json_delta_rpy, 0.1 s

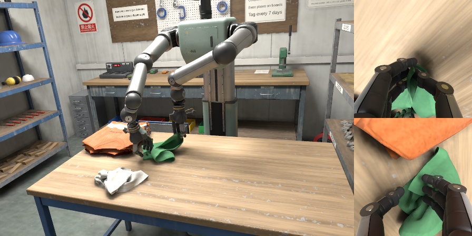R 572 -156 834, -31 2 -95, -95 9 31, 33, tips 0 -26 144, 23 25 146, 0 25 146, -23 25 146. L 416 -20 874, 0 0 -100, 65 76 0, 0, tips 0 5 142, 23 -1 144, 0 -13 147, -23 -4 144. Base. Camera 1580 654 1449, -81 -48 -33, -48 87 -8

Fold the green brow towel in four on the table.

{"right": {"position": {"x": -2.4, "y": 0.4, "z": -0.2}, "grip": 0.25}}
